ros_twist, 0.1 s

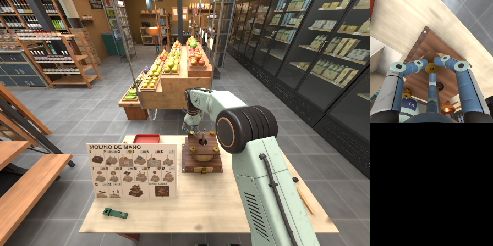R 590 167 174, 0 0 -100, 12 -99 0, 21, tips 0 -17 145, 18 4 145, -16 12 145. Base. Head 0 41. Camera 60 210 717, 75 0 -66, 0 -100 0

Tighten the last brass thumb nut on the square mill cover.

twist: {linear: {x: 0.000, y: 0.000, z: 0.000}, angular: {x: 0.00, y: 0.00, z: 0.00}}
gripper: {position: 0.024}
thumb: {thumb_x: 0.000, thumb_y: -0.030, thumb_z: 0.007}
index: {index_x: 0.035, index_y: 0.012, index_z: 0.007}
middle: {middle_x: -0.024, middle_y: 0.019, middle_z: 0.007}
cmd_vel: {linear: {x: 0.000, y: 0.000}, angular: {z: 0.00}}
head: {pan: 0.00, tilt: 0.00}
